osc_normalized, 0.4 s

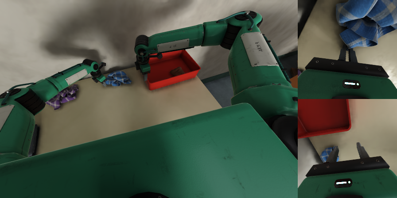R 575 -96 190, 8 1 -100, -99 -11 -8, 60. L 717 215 12, 3 -4 -100, -78 -63 0, 9. Base. Head -14 60. Camera 120 -16 682, 48 -12 -87, -25 -97 0

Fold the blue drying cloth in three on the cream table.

[0.000, 0.000, 0.000, 0.000, 0.000, 0.000, -0.09, 0.000, 0.003, 0.000, 0.008, -0.002, -0.001, 0.92, 0.000, 0.000, 0.000, 0.000, 0.000]
